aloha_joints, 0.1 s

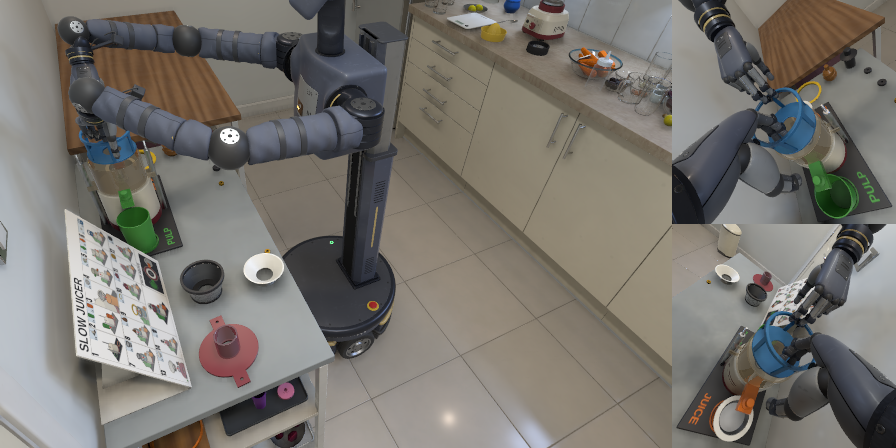R joints 92 33 -70 49 111 -92 -64, 644 -231 1063, -1 0 -100, 10 99 0, 55, tips 15 12 125, 24 81 125, 6 82 125, -10 40 66, -21 39 59. L joints 91 4 -68 46 99 -78 -41, 640 -58 1063, 0 -1 -100, -13 99 -1, 54, tips 15 -12 125, 24 -81 125, 7 -82 125, -10 -40 66, -21 -39 59. Torso joints 657. Base. Camera 559 1033 1718, -34 -63 -69, -90 44 4
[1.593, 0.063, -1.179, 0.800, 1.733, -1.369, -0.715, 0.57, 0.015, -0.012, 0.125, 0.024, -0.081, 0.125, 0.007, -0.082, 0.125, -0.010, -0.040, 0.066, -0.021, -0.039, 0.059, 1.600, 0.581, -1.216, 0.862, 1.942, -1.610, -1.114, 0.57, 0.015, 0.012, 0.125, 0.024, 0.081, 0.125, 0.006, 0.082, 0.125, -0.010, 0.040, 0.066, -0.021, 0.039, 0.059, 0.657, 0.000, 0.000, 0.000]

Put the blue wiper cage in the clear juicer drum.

[1.595, 0.069, -1.180, 0.801, 1.729, -1.373, -0.714, 0.41, 0.015, -0.012, 0.125, 0.024, -0.074, 0.125, 0.005, -0.072, 0.123, -0.010, -0.040, 0.066, -0.021, -0.039, 0.059, 1.601, 0.588, -1.216, 0.860, 1.937, -1.612, -1.116, 0.42, 0.015, 0.013, 0.125, 0.023, 0.074, 0.125, 0.006, 0.072, 0.123, -0.010, 0.041, 0.066, -0.021, 0.039, 0.059, 0.657, 0.000, 0.000, 0.000]
